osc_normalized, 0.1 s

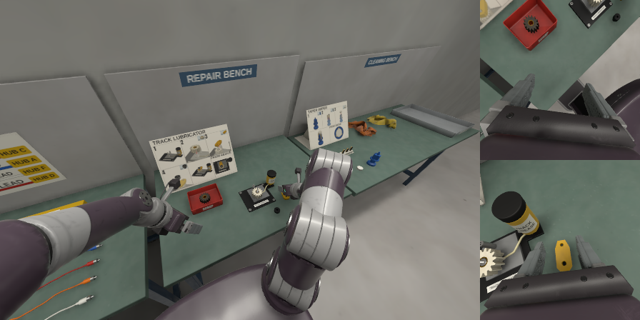R 410 -477 52, 66 -18 -73, -27 -96 0, 60. L 327 25 225, 19 -34 -92, -80 -59 6, 94. Base. Camera 18 -36 735, 68 -30 -67, -40 -92 0

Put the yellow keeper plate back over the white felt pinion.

[-0.003, 0.001, -0.001, 0.000, 0.000, 0.000, -0.28, 0.000, 0.003, 0.000, 0.000, 0.000, 0.000, -1.00, 0.000, 0.000, 0.000]
